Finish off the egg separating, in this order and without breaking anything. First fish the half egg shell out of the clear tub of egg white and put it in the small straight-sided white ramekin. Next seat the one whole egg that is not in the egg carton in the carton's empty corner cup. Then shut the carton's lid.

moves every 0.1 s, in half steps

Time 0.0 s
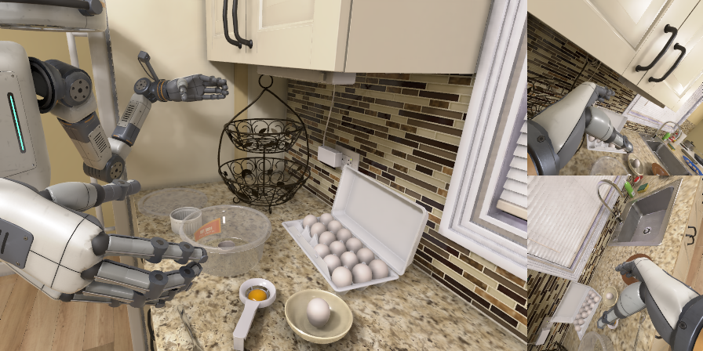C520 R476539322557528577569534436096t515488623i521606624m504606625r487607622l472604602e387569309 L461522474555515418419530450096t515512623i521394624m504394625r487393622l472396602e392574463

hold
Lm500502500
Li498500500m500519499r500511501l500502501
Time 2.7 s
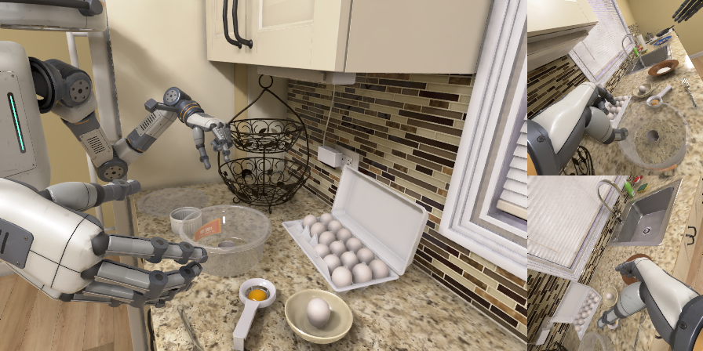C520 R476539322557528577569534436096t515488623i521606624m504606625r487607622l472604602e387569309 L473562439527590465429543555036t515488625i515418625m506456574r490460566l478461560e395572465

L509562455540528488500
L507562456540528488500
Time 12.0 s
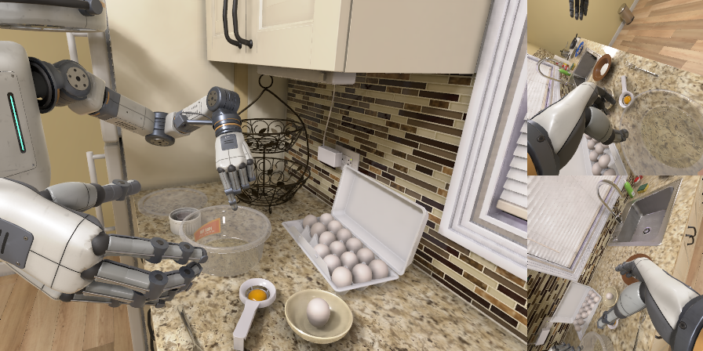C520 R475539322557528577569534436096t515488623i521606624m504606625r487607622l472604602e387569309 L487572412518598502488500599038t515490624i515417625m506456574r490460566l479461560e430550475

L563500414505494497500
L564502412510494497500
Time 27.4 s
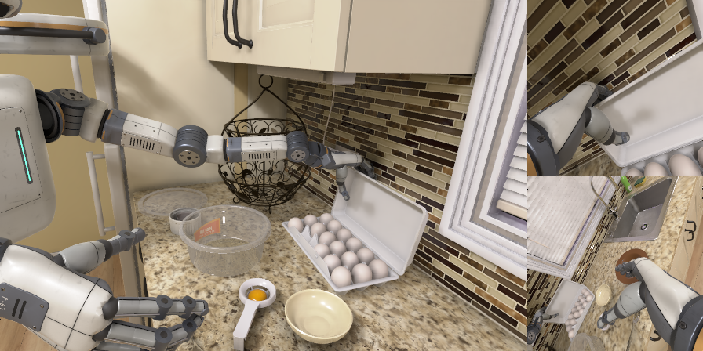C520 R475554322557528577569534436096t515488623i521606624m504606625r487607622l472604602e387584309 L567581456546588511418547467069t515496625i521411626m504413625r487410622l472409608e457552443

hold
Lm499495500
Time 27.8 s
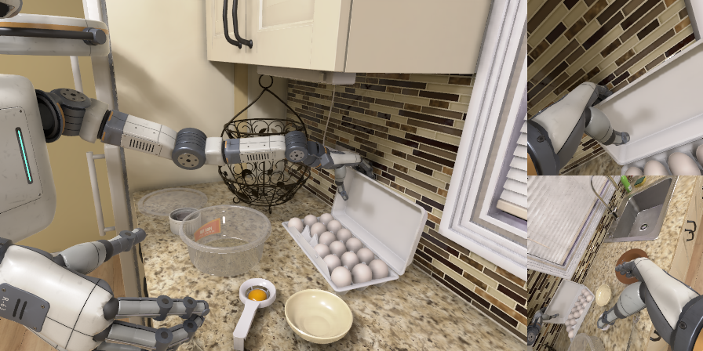C520 R476554322557528577569534436096t515488623i521606624m504606625r487607622l472604602e387585309 L566581455546588511418547467071t515496625i521411626m503409625r487410622l473408608e456554444

L451486475497500508500m500499500
L438484458497500509500m501502500
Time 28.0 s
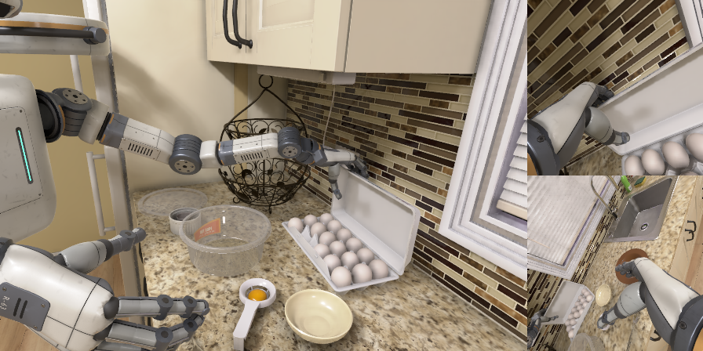C520 R475554322557528577569534436096t515488623i521606624m504606625r487607622l472604602e387584309 L560579452543590511417544467072t515496625i521411626m503408625r487410622l472408608e453559448

L435488442497502509500
L440492435497504509500
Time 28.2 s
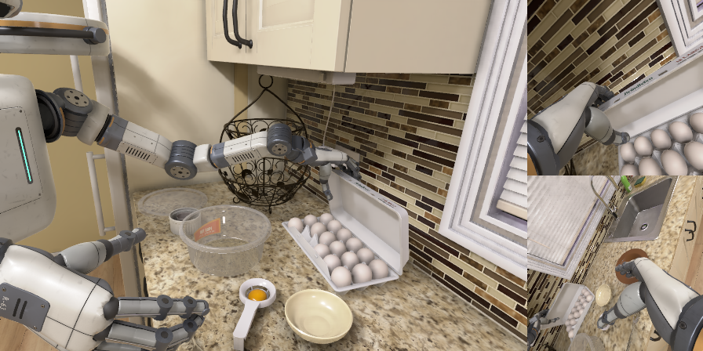C520 R475554322557528577569534436096t515488623i521606624m504606625r487607622l472604602e387584309 L552578445540591509415541467071t515496625i521411626m504410625r487410622l473409609e450564450

L443502432496504511500e484522503
L448510430496504511500e489518496
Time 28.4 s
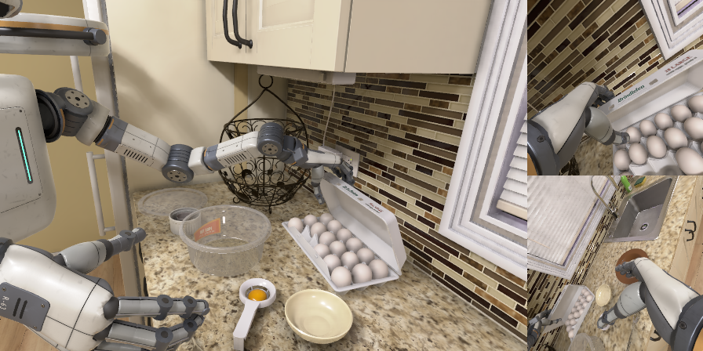C520 R475554322557528577569534436096t515488623i521606624m504606625r487607622l472604602e387584309 L546578438537593508413537468071t515496625i521411626m504410625r487410622l473409609e448566450

L450518428497504509500
L452526431497504509500
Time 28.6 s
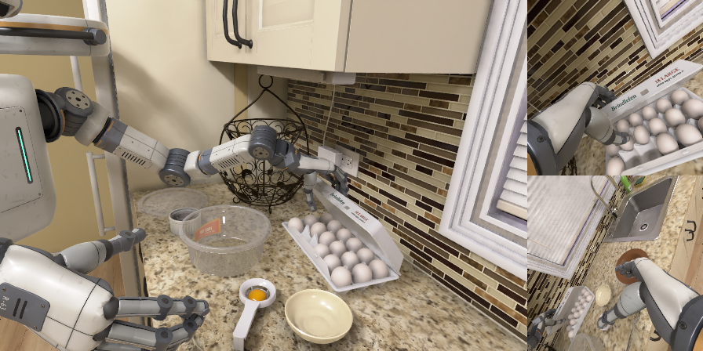C520 R475554322557528577569534436096t515488623i521606624m504606625r487607622l472604602e387584309 L541581430534594506411534469071t515496625i521411626m504410625r487410622l473409609e447569449

L455534432499504510500
L460542432499504510500
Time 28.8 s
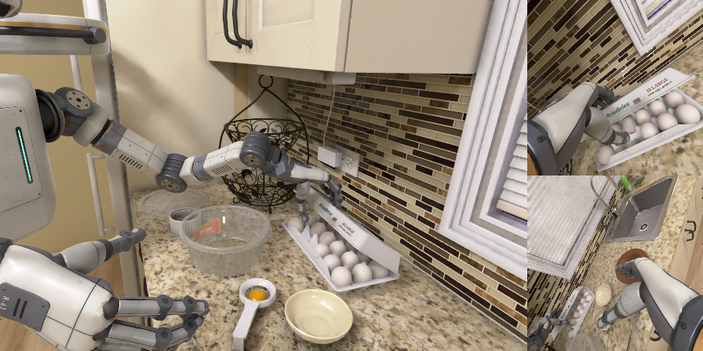C520 R475554322557528577569534436096t515488623i521606624m504606625r487607622l472604602e387584309 L536585422531595505410531470071t515496625i521411626m504410625r487410622l473409609e445572447

L464550437499502510500
L469556447499502510500
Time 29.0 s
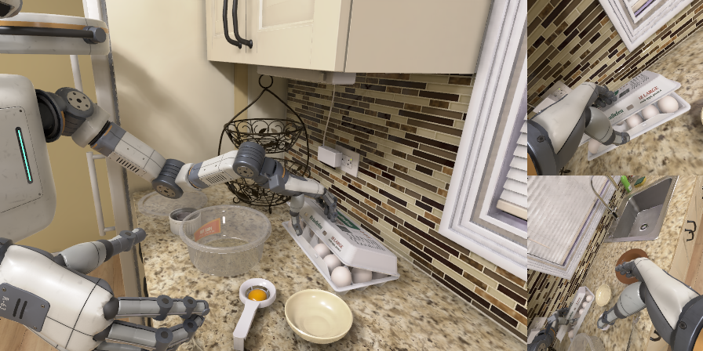C520 R475554322557528577569534436096t515488623i521606624m504606625r487607622l472604602e387584309 L532591416527596505409527470071t515496625i521411626m504410625r487410622l473409609e444575444

L475556462499502510500
L484548480
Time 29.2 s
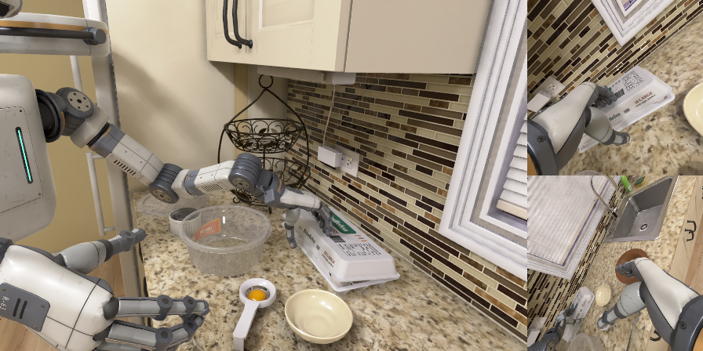C520 R475554322557528577569534436096t515488623i521606624m504606625r487607622l472604602e387584309 L529597412524597504407524471071t515496625i521411626m504410625r487410622l473409609e442577442

L491536490499500504500
L493526496
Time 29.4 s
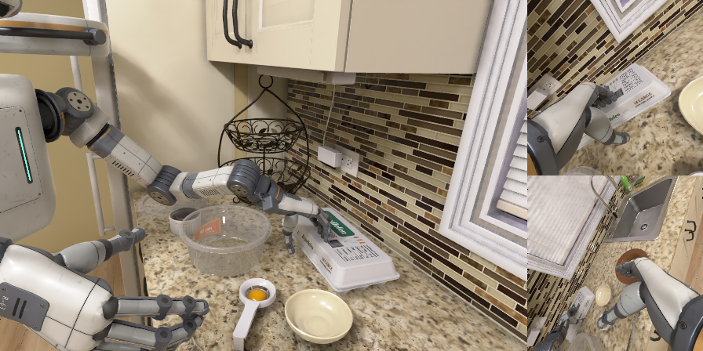C520 R475554322557528577569534436096t515488623i521606624m504606625r487607622l472604602e387584309 L528599412524597504408524470072t515496625i521411626m504409625r487410622l473409609e441578441

L494524498499502504500m500501500
L496522499
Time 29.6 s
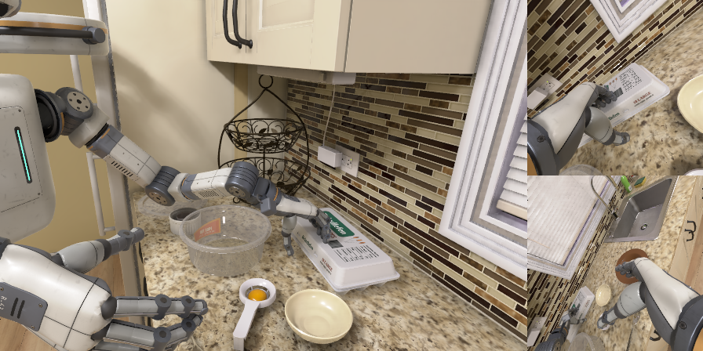C520 R475554322557528577569534436096t515488623i521606624m504606625r487607622l472604602e387584309 L528600412524597504407524471072t515496625i521410625m504408624r487410622l473409609e441579442

Lm500504501
hold
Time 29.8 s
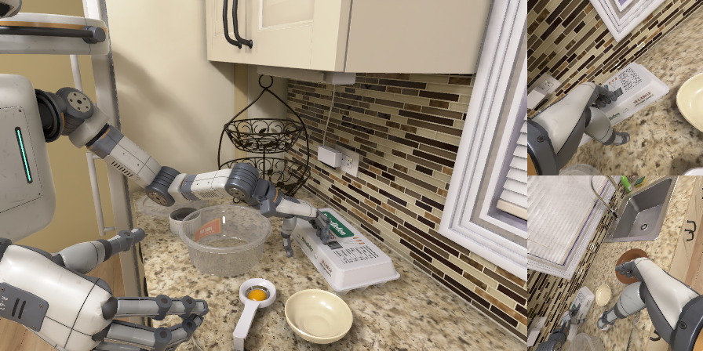C520 R475554322557528577569534436096t515488623i521606624m504606625r487607622l472604602e386584309 L528600411524597504407525471072t515496625i521410626m504408624r487410622l473409609e440579442

L500514500m501504502
hold
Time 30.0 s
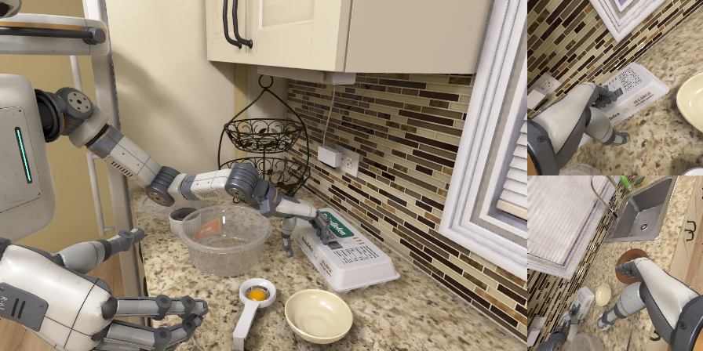C520 R475554322557528577569534436096t515488623i521606624m504606625r487607622l472604602e387584309 L528600412525597504408525471072t515496625i521410626m504408625r487410622l473409609e440579442

Lm501505502
L500502500t500512500i500491501m501492502r500489500l500492497
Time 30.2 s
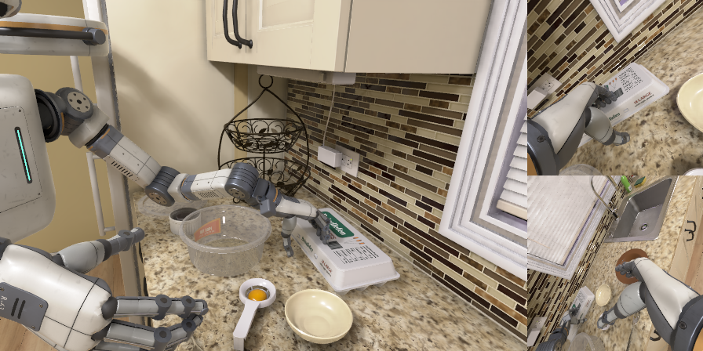C520 R475554322557528577569534436096t515488623i521606624m504606625r487607622l472604602e387584309 L528600412525597504408525471072t515496625i521410626m504409625r487409622l473409609e440579442

L501478498i500491500m501490501e514486503
L498444499499500504500i500491499m501488500l500492496
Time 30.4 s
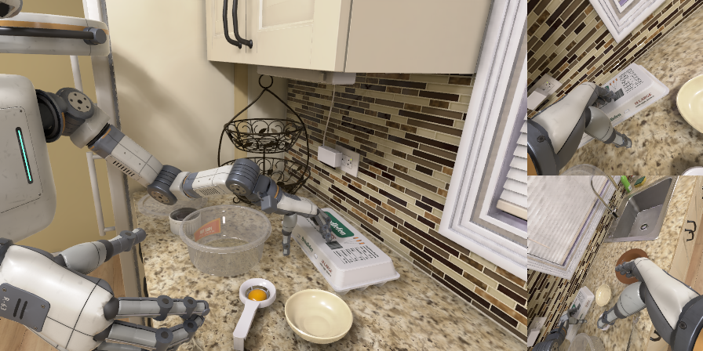C520 R476554322557528577569534436096t515488623i521606624m504606625r487607622l472604602e387584309 L528597411523597504407523471090t515507625i521402626m505401626r487400622l473404606e441578442

L492408497499500497500m500495499l499494497
L483394494501500492500m499499499l499496498
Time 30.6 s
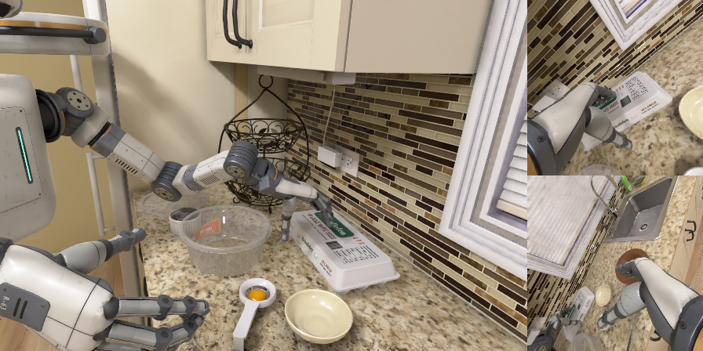C520 R475554322557528577569534436096t515488623i521606624m504606625r487607622l472604602e387584309 L527586411525597504408525471095t515508624i521400625m505398626r487399622l473402606e444576442

L475398494502500488500
L473414493503500486500
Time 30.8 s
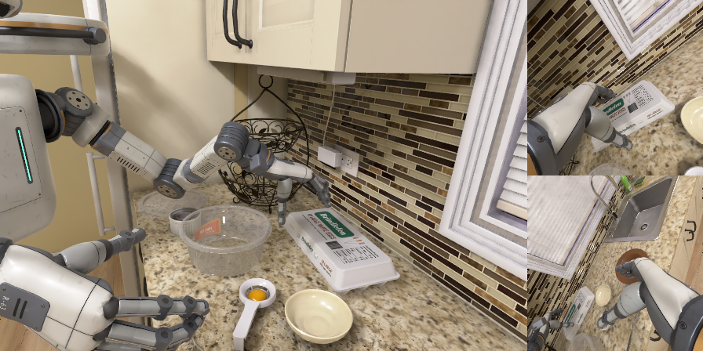C520 R476554322557528577569534436096t515488623i521606624m504606625r487607622l472604602e387584309 L524575410530595505409530471094t515508624i521399625m504398625r487399622l472401605e446574442

L477434492501500490500
L485460495502500494500
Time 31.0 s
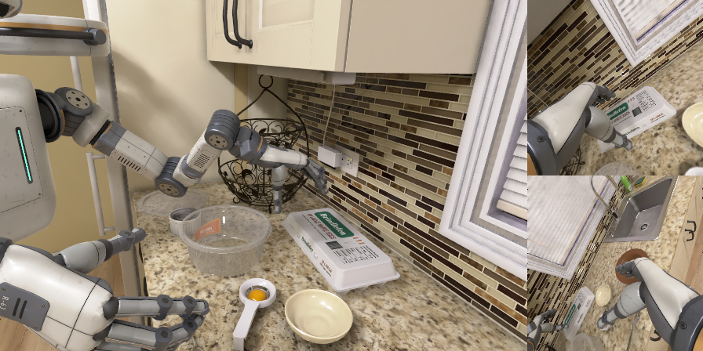C520 R475554322557528577569534436096t515488623i521606624m504606625r487607622l472604602e387584309 L522569409533594505410533471094t515508624i521399625m504398625r487399622l472401605e447572441

hold
L498498499
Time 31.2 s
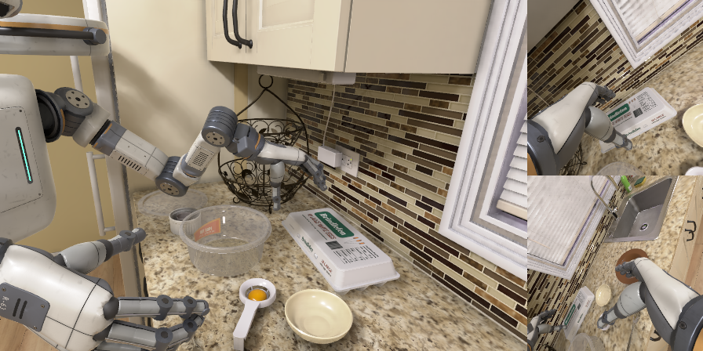C520 R475554322557528577569534436096t515488623i521606624m504606625r487607622l472604602e387584309 L521568409534594506410534472094t515508624i521399625m504398625r487399622l472401605e447572441

L500500500
hold
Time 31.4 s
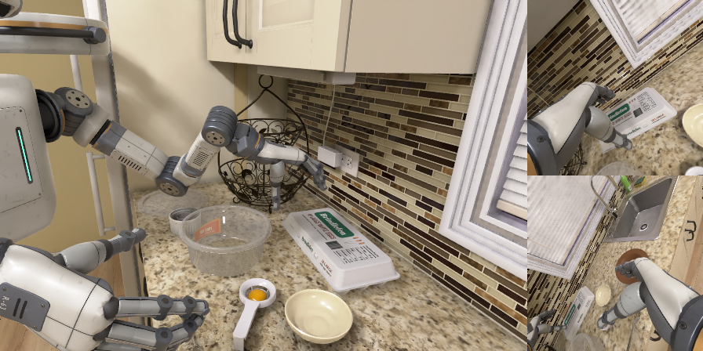C520 R475554322557528577569534436096t515488623i521606624m504606625r487607622l472604602e387584309 L521568409533594506410534472094t515508624i521399625m504398625r487399622l472401605e447572441

hold
hold
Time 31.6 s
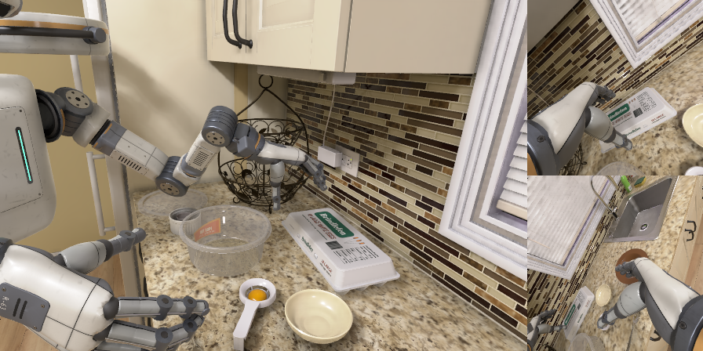C520 R475554322557528577569534436096t515488623i521606624m504606625r487607622l472604602e387584309 L521568409533594506410534472094t515508624i521399625m504398625r487399622l472401605e447572441

hold
hold
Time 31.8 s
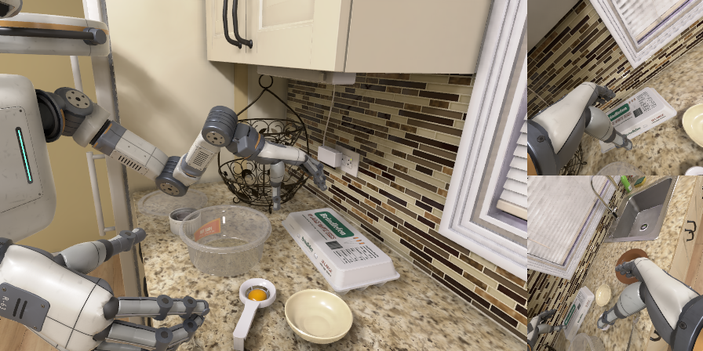C520 R475554322557528577569534436096t515488623i521606624m504606625r487607622l472604602e387584309 L521568409533594506410534472094t515508624i521399625m504398625r487399622l472401605e447572441

hold
hold
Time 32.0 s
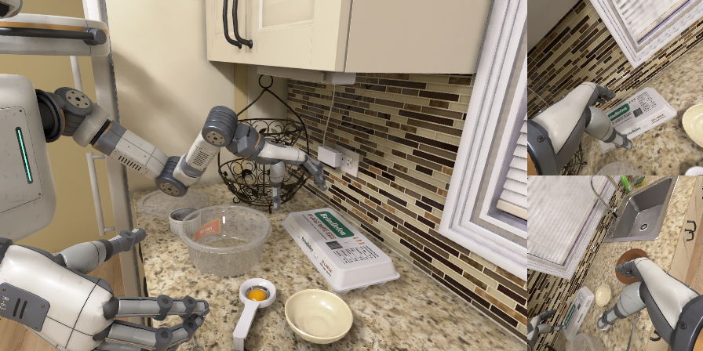C520 R475554322557528577569534436096t515488623i521606624m504606625r487607622l472604602e387584309 L521568409533594506410534472094t515508624i521399625m504398625r487399622l472401605e447572441

hold
hold
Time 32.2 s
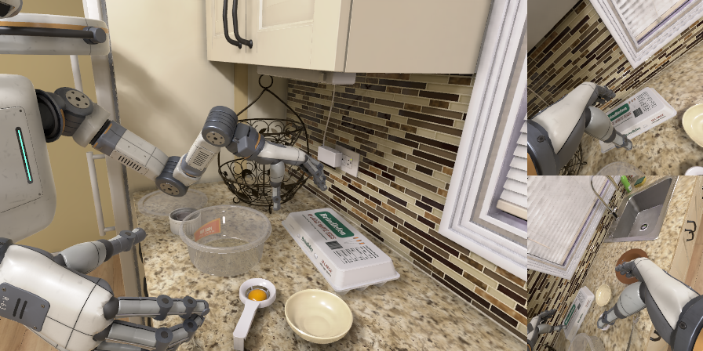C520 R475554322557528577569534436096t515488623i521606624m504606625r487607622l472604602e387584309 L521568409533594506410534472094t515508624i521399625m504398625r487399622l472401605e447572441

hold
hold
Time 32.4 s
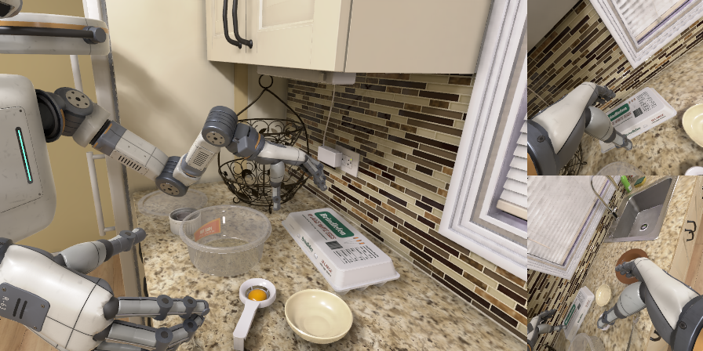C520 R475554322557528577569534436096t515488623i521606624m504606625r487607622l472604602e387584309 L521568409533594506410534472094t515508624i521399625m504398625r487399622l472401605e447572441

hold
hold
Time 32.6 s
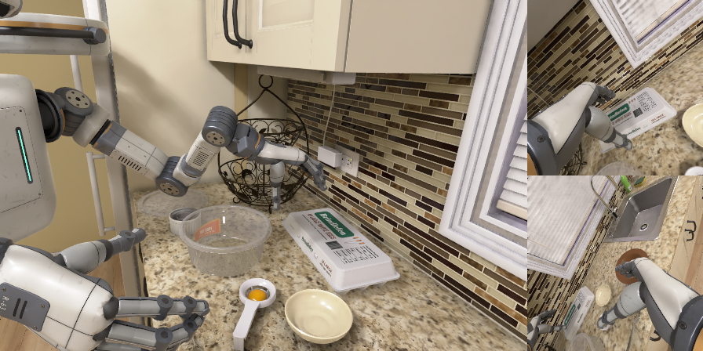C520 R475554322557528577569534436096t515488623i521606624m504606625r487607622l472604602e387584309 L521568409533594506410534472094t515508624i521399625m504398625r487399622l472401605e447572441

done
